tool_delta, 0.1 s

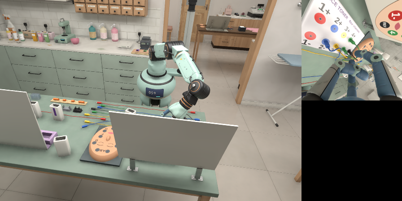R 83 600 698, -59 80 -12, -80 -60 -8, 26, tips 0 29 102, 15 8 146, -15 9 146. Base. Camera 755, 2 54 84, 100 -4 0

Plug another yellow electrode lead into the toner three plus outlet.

R488492456527499507499i500500500m500500500 B500500500
